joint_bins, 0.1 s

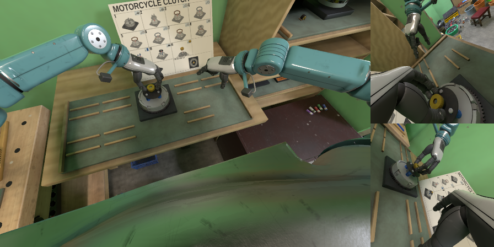R joints 45 69 -54 125 49 -41 11, 469 -231 125, 32 1 -95, 67 70 23, 64, tips 15 -7 124, 15 100 125, 7 44 74. L joints 84 20 -87 75 102 -56 -40, 511 -2 115, 1 1 -100, -4 100 1, 31, tips 16 -24 124, 24 -70 125, 6 -70 125. Torso joints 353. Base. Camera 114 -19 530, 44 -14 -89, -29 -96 0

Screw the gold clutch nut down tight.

128 128 128 128 128 128 128 169 128 128 128 128 128 128 128 128 128 136 132 116 143 102 140 182 89 128 128 128 128 128 128 128 128 128 128 128 128 128
